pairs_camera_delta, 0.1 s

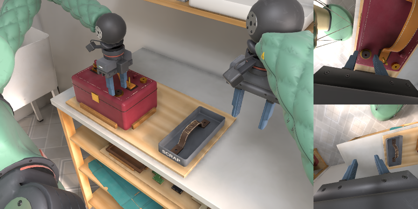R 196 25 598, 1 78 63, -77 -40 50, 50. L -130 -56 944, 1 78 62, 64 -48 60, 45. Camera 708, -1 -78 -63

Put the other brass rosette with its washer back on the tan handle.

R: position x=+0 y=+0 z=+1 | L: position x=+1 y=+8 z=+7
